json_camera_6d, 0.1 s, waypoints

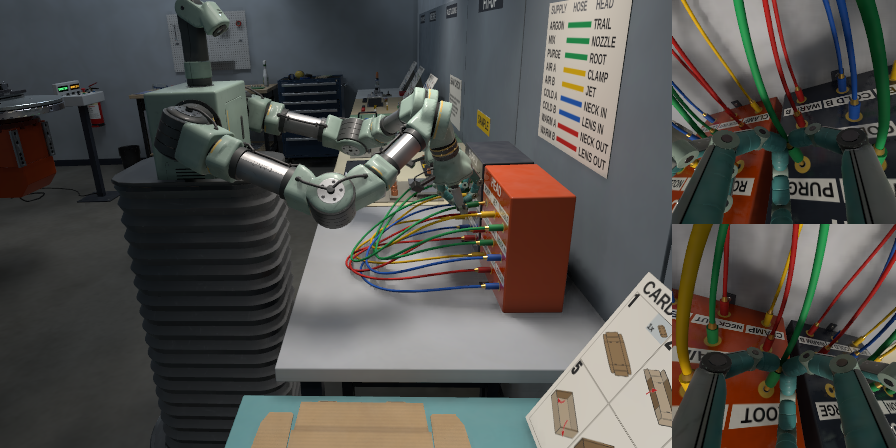R 301 -41 1188, 40 75 52, 15 -62 77, 4, tips 0 -14 134, 5 4 131, -5 8 131. L 305 -77 1279, 37 93 6, -1 -6 100, 3, tips 0 14 134, 5 -3 131, -5 -7 131. Camera 553, -5 -94 -35
{"right": {"position": [0.301, -0.041, 1.188], "rotation": [-0.903, 0.230, 0.364, 0.154, -0.616, 0.773], "gripper": 0.004, "thumb": [0.000, -0.014, 0.134], "index": [0.005, 0.004, 0.131], "middle": [-0.005, 0.008, 0.131]}, "left": {"position": [0.305, -0.077, 1.279], "rotation": [-0.930, 0.367, 0.013, -0.011, -0.064, 0.998], "gripper": 0.003, "thumb": [0.000, 0.014, 0.134], "index": [0.005, -0.003, 0.131], "middle": [-0.005, -0.007, 0.131]}}

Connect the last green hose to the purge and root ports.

{"right": {"position": [0.312, -0.042, 1.188], "rotation": [-0.889, 0.247, 0.386, 0.162, -0.619, 0.768], "gripper": 0.000, "thumb": [0.000, 0.001, 0.124], "index": [-0.009, -0.005, 0.119], "middle": [0.007, -0.004, 0.119]}, "left": {"position": [0.315, -0.077, 1.277], "rotation": [-0.929, 0.370, 0.013, -0.011, -0.063, 0.998], "gripper": 0.000, "thumb": [0.000, -0.001, 0.123], "index": [-0.009, 0.005, 0.118], "middle": [0.008, 0.006, 0.118]}}
